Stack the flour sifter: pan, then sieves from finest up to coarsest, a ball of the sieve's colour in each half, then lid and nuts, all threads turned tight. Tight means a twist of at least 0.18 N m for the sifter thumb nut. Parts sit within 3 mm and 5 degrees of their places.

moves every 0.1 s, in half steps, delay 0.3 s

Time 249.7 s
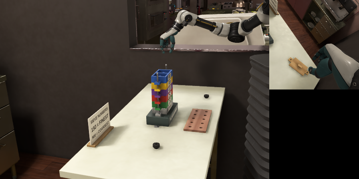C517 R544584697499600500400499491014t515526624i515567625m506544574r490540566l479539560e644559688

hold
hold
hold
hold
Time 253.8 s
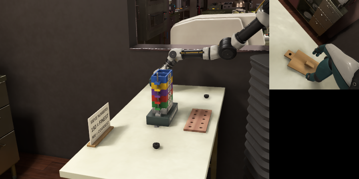C517 R533641703500600500400500505060t515510624i524585626m506586625r490540566l479539560e624577662

R501510496t500507500i500490500m500489500
Rt500502500i500498500m500499500
Rt500501500i500498500m500497500
Rt500501500i500497500
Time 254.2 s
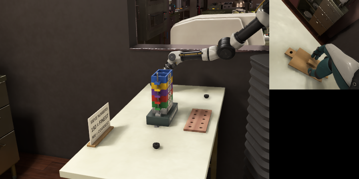C517 R532645703500600500400500505032t515524624i524570625m506571625r490540566l479539560e622576661

Rt501506499i499494499m500495499r500500498l500500498
Rt500504500i500494500m500495500r500500501l501500500
Rt500504500i500495500r500500501
Rt500502501m500496501r500500501l500500501
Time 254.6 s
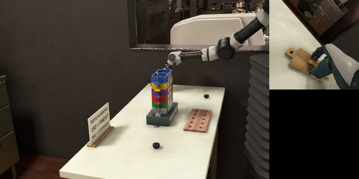C517 R532645702500600500400500505027t515526624i524567625m506568625r490540566l479539559e622576661

Rt500503500i500495500m500496500
Rt500504500i500495500m500495500
Rt500505500i500495500m500495500
Rt500505500m500495500
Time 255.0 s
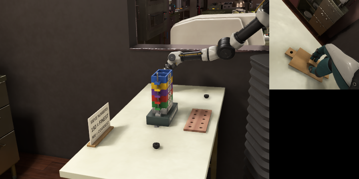C517 R532645702500600500400500505017t515530625i524561625m506563625r490540566l479539559e622576661

Rt500499500i500499500m500495500
Rt500507498i499495499m500497499
Rt502519493i498490496m500493496r500500498l501500498
Rt503531487i497485494m499489493r500500497
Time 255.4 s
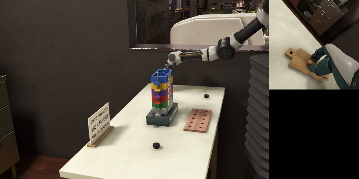C517 R532645703500600500400500505013t515531625i524559626m506558626r490540566l478539559e622576661

Rt504533486i497484493m499487493r500500497l501500497
R503486497r500500497
R503472497t504531486r500500497l501500498
R501448494500502500500r500500497l500500498
R496424482500506500500r500500497l500500498
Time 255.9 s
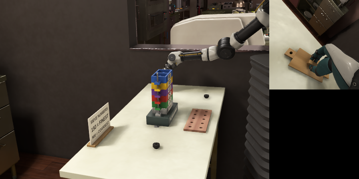C517 R532645702500600500400500505009t515534624i524557626m505558625r490540563l479539557e622577661

R494406473500512500500
R493396467500516500500m500486493r500501497l500501498
R490394465500516500500
R488394462500516500500
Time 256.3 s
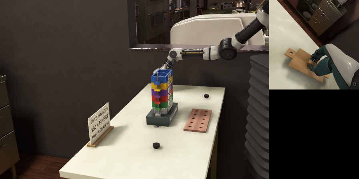C517 R532635701500600500400500508009t515534624i524557626m505558625r490540560l479539554e627579663

R487394460500512500500r499501498l500501498
R487394458
R489396459
R487394460r500502499l500501499
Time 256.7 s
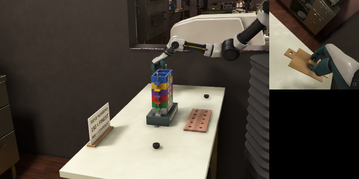C517 R529614694500600500402500519009t515534624i524557626m506558625r490541558l479540553e627579663

R489398461
R489400461
R490412465
R492430475
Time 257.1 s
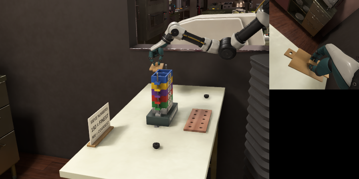C517 R527594686500600500402500520009t515534624i524557626m506558625r490542556l478542551e621575661

R497456484
R500478492
hold
hold
